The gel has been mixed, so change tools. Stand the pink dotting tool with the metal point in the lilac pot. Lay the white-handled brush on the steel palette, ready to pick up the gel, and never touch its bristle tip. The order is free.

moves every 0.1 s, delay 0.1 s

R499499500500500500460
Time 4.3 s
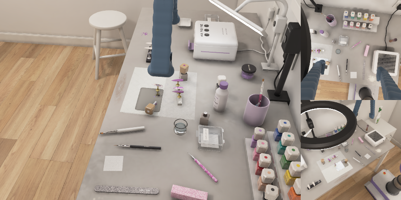C542 R510588385500600500488500401190e428419353

R497499493500500500460
R493501482500501500460
R494510472500504500460
R499524467500508500460
R509537472499511500460
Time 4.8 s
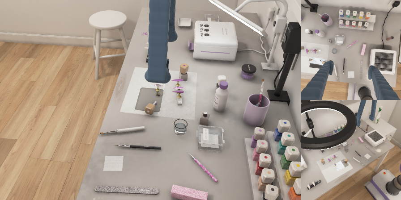C542 R509593375500600501482501402110e430418349

R517544481499513500460
R521547490499514500460
R523547494499515500460
R525547495499515499466
R525547496499515498500
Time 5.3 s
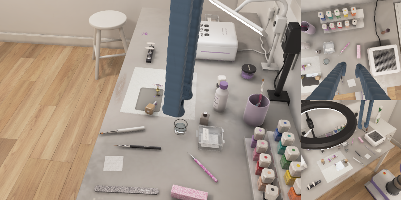C542 R519616369498600501459500409022e448429350

R524547498499515498500
R524547498500514498500
R525547498500514498500
R525547498500514498500
R525547499500514498500
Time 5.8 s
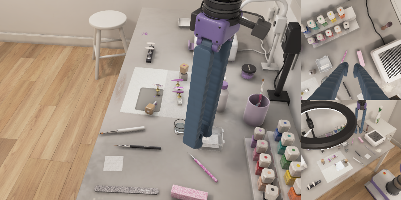C542 R534645367498600500434499425020e474452354

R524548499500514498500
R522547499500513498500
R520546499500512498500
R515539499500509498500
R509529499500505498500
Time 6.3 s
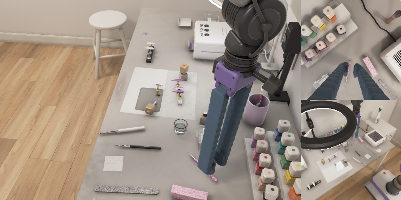C542 R545668367498600500420498440020e488470355

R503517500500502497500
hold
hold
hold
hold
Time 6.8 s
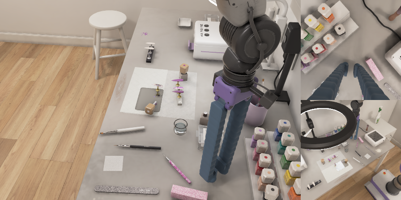C542 R547675367500600500418500443020e492477356

R500498500
R497497501
R488494504501500501500
R477491505502500501500
R466493503
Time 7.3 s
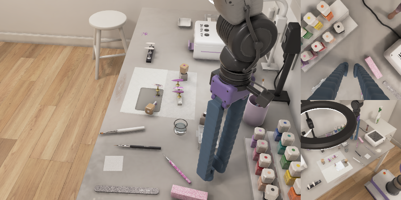C542 R544674368499600501418500443020e492475356

R461498499
R467502496500499500500
R477505493499499500500
R489503495499499501500
R496500499
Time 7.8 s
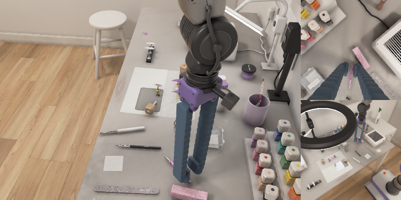C542 R528675366501600501418501442020e488469356

hold
hold
hold
hold
R500498500
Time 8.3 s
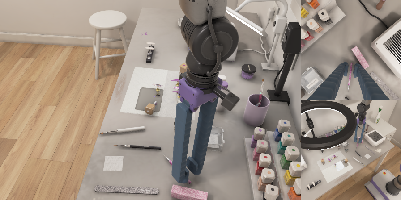C542 R528675366500600501419500442020e488470356

R499497500
hold
hold
hold
hold
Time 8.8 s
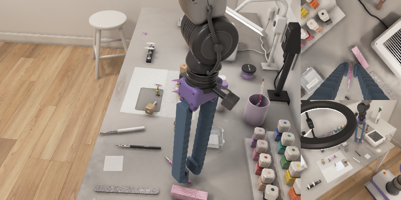C542 R528675366500600501419500442020e488469356

R500499500499500499500
R500501499
R500503500
R499504499
R499504500
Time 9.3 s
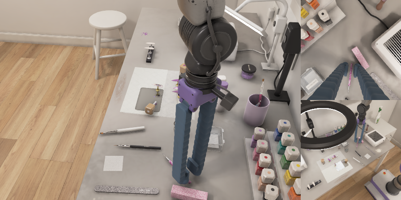C542 R528676366500600500419500442020e488470357

R499504500
R499504500
R499504500
R499498500
hold
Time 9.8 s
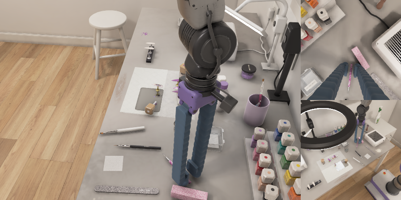C542 R528678366500600499419499442020e489472358

hold
hold
hold
hold
hold
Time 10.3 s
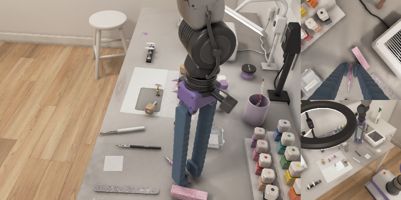C542 R528678366500600500419500442020e489471357

R500498500500500500487
hold
hold
hold
R499499500
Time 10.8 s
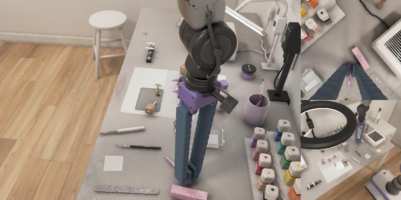C542 R528678366500600500419500442004e489471357

R499500500
R499501500500500500495
hold
hold
hold
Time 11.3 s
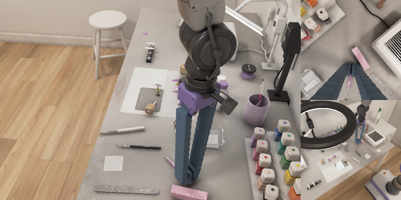C542 R528678365500600500419500442000e489472357

R499495501500500500520
R499493500
R499491500
R499492500
R499494500
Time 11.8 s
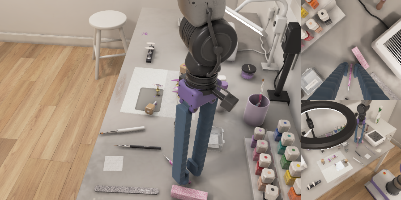C542 R528676366500600500419500442020e488470357

hold
hold
hold
R500499500
R500500501
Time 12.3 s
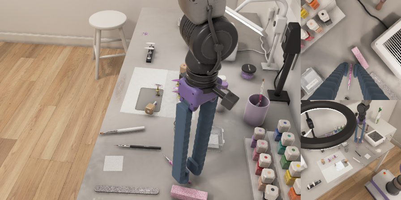C542 R528675366500600500419500442020e488470357

R499501501
R499503500500499499500
R499504500
R499504500500500500500
R499504500
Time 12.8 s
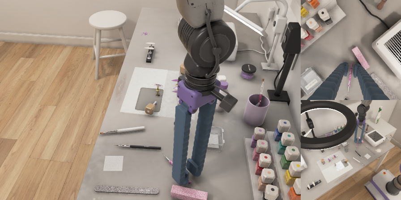C542 R528677366501600500419500441020e488471357

R499504500
R499498500
hold
hold
hold
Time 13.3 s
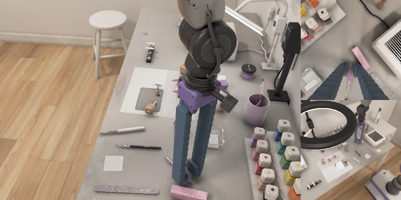C542 R528678366500600499419500441020e489472358

hold
hold
hold
R500498500500500500487
hold
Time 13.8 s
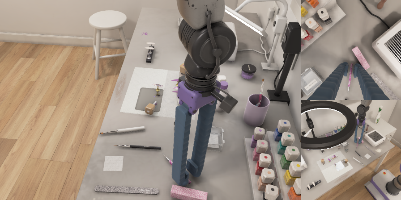C542 R528678366500600500419500441020e489471357

hold
R499499500
hold
R499500500
R499500500500500500495
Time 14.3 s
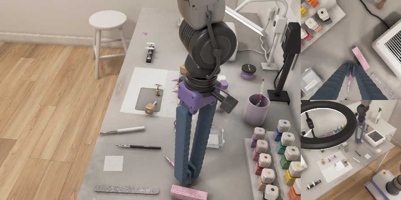C542 R528678366500600500419500441004e489472357

hold
hold
hold
hold
hold
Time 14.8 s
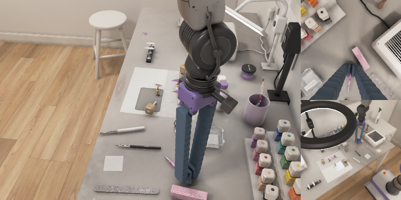C542 R528678366500600500419500441000e489472357

R501494501
R502490502
R504490504
R506495505
R505498504
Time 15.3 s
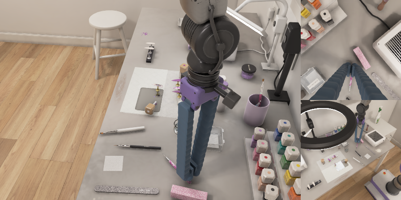C542 R530675367500600500419500441000e488470358

hold
hold
hold
hold
R499499500
R499501500
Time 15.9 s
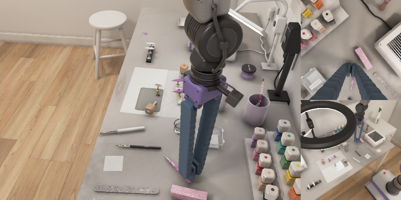C542 R531675368500600500419500441000e488471358

R499503500
R500504500
R500503500
R500502500
R499501500
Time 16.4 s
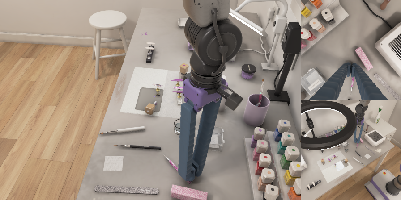C542 R530678368500600500419500441000e489472358

R499501500
hold
R498498499
R496498498
R496498497
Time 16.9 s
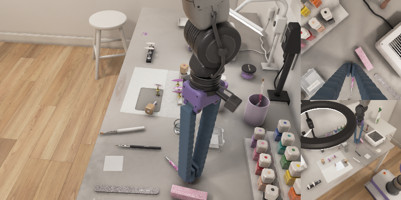C542 R530678367500600500419500441000e490473358

R496498498
hold
R499497500
R499495500
R499494500500500500520
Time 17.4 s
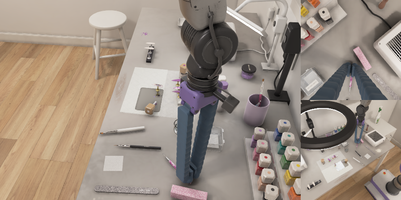C542 R529678367500600500419500441000e489472358

R497495499
R495496497
R495497496
R496497497
R497498499
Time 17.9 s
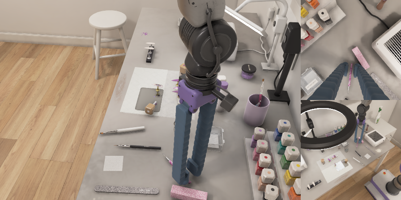C542 R528676365500600500419500441020e488470357

hold
hold
hold
R500500501
R501501502
R501502502
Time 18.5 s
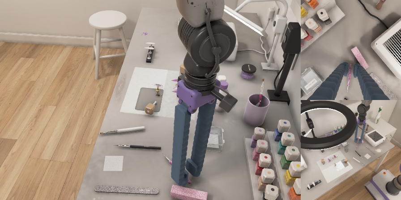C542 R527677365500600500419500441020e488470357

R500503500
R499504500
R499498500
hold
hold
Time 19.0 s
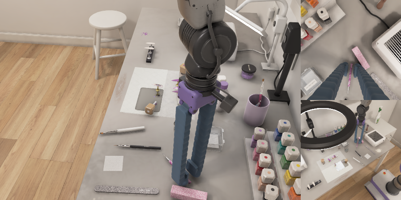C542 R528678366500600499419499441020e489472358

hold
hold
hold
hold
R500499500500500500487
hold
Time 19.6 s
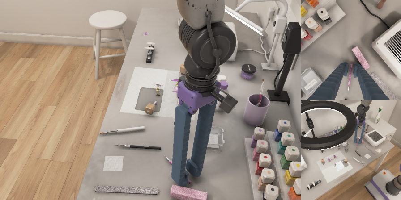C542 R528678366500600500419500441019e489472357

R499498500
hold
hold
R499500500
R500501500500500500495
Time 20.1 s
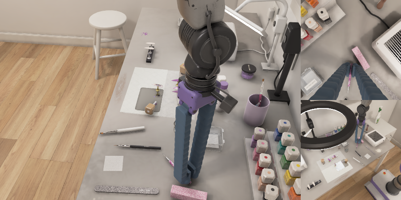C542 R528678366500600500419500441004e489471357

hold
hold
R499498500
hold
hold
